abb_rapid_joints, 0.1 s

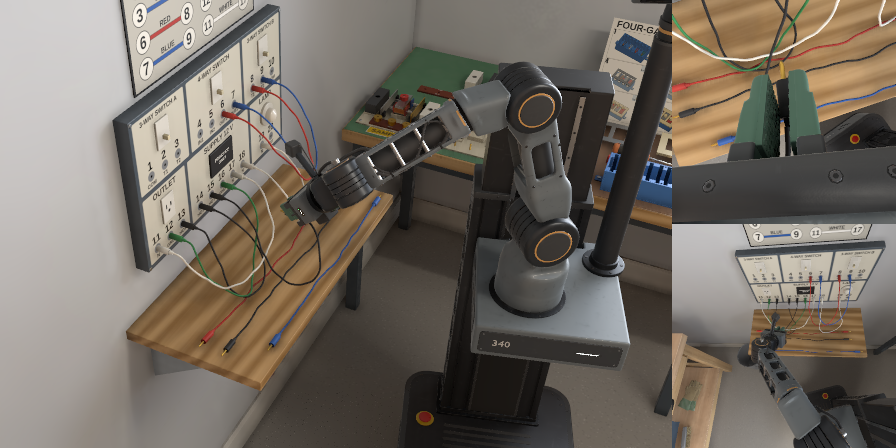R joints 69 9 111 -57 46 -97, 126 -481 247, -42 -60 -68, -88 46 13, 11. Torso joints 466. Base. Camera 1388 -236 1213, -78 -10 -62, -15 99 3
MoveAbsJ [68.5,9.4,110.6,-57.4,46.4,-97.3], vmax, fine, tool0;
g_MoveTo 11.0;
Set_torso [465.8];
Set_base [0.0,0.0,0.0];

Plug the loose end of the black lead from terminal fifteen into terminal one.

MoveAbsJ [65.8,9.9,104.7,-55.1,44.9,-102.3], vmax, fine, tool0;
g_MoveTo 0.0;
